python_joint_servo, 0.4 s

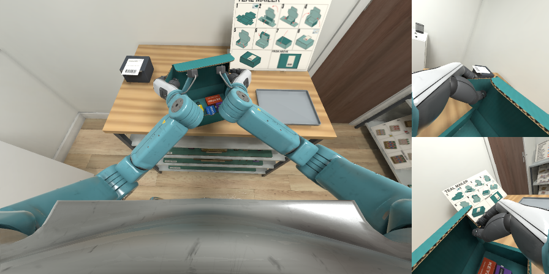R joints 41 17 -55 107 -27 -83 140, 593 -85 160, 80 42 -42, 46 -89 0, 2, tips 17 40 124, 20 58 127, 4 55 125. L joints 30 5 -45 108 -47 -92 134, 561 115 160, 89 -18 -42, -20 -98 0, 1, tips 14 -46 122, 21 -57 126, 4 -67 124. Torso joints 310. Base. Head 0 62. Camera 132 0 526, 47 0 -88, 0 -100 0
right.servo_j([0.713, 0.299, -0.956, 1.864, -0.471, -1.451, 2.443])
right.gripper.move(0.002)
right.move_thumb(0.017, 0.040, 0.124)
right.move_index(0.020, 0.058, 0.127)
right.move_middle(0.004, 0.055, 0.125)
left.servo_j([0.516, 0.092, -0.789, 1.884, -0.813, -1.608, 2.346])
left.gripper.move(0.001)
left.move_thumb(0.014, -0.046, 0.122)
left.move_index(0.021, -0.057, 0.126)
left.move_middle(0.004, -0.067, 0.124)
torso.move(0.310)
base.move(0.000, 0.000, 0.000)
head.move(-0.001, 1.082)

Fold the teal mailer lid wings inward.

right.servo_j([0.713, 0.297, -0.959, 1.868, -0.462, -1.441, 2.439])
right.gripper.move(0.000)
right.move_thumb(0.015, 0.048, 0.121)
right.move_index(0.020, 0.045, 0.123)
right.move_middle(0.004, 0.052, 0.124)
left.servo_j([0.524, 0.074, -0.796, 1.862, -0.822, -1.611, 2.353])
left.gripper.move(0.000)
left.move_thumb(0.016, -0.047, 0.122)
left.move_index(0.020, -0.046, 0.122)
